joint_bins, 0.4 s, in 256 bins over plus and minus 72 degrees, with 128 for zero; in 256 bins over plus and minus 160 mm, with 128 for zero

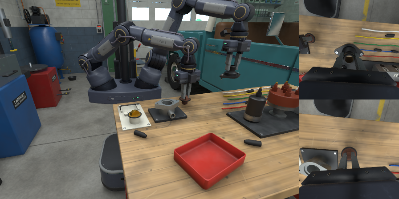R joints -55 77 1 38 -12 82 40, 409 292 892, 0 0 -100, -33 94 0, 12. L joints 6 15 -33 76 -8 79 -28, 393 507 1017, 0 0 -100, -16 99 0, 34. Torso joints 447. Base. Camera 1081 47 1187, -91 10 -41, 11 99 0

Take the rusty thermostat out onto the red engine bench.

128 129 128 129 128 127 128 0 128 128 128 128 128 128 128 57 128 128 128 128
